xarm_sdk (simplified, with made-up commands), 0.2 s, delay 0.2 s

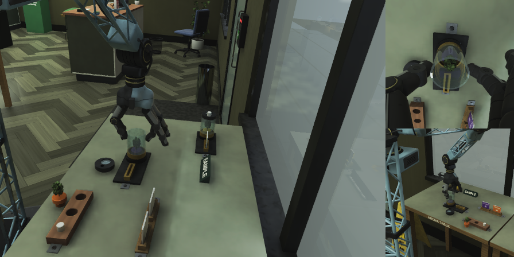R 508 -155 962, 1 0 -100, 98 -18 1, 55, tips 0 -40 175, 30 99 175, 0 39 178, -30 99 175. Camera 521 -1028 1446, 18 87 -46, 98 -16 8
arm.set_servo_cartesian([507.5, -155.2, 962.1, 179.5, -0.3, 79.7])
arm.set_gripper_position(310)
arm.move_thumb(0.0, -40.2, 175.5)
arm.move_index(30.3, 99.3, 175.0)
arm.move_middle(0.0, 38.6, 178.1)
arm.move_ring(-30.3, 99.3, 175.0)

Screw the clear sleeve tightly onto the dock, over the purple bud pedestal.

arm.set_servo_cartesian([506.0, -155.5, 961.6, 179.9, -0.3, 37.4])
arm.set_gripper_position(229)
arm.move_thumb(0.0, -20.4, 170.6)
arm.move_index(30.3, 99.1, 175.1)
arm.move_middle(0.0, 8.0, 169.4)
arm.move_ring(-30.3, 99.1, 175.1)
